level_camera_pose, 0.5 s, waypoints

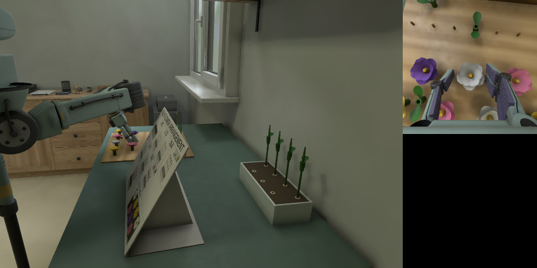R -336 427 1227, 44 88 15, 31 0 -95, 66. Base. Camera 465, 1 31 95, 100 -2 0
R416607557544588515531500405066 B500500500

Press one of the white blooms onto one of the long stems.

R416607557545588514531500405023
